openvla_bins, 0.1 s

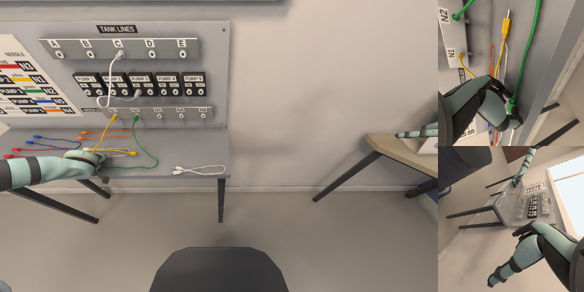R 443 -14 308, 12 23 96, -97 -20 17, 60, tips 13 -11 103, 13 89 104, 5 36 63. L -506 91 605, -59 57 57, 1 71 -70, 12, tips 14 -22 90, 14 -57 91, 6 -36 62. Base. Head 0 43. Camera 1379, 0 -65 -76

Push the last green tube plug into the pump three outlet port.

128 128 128 128 128 128 192 128 128 128 128 128 128 128 128 128 128 128 128 128 128 128 35 128 127 128 128 128 128 128 128 128 128 128 128 128 128
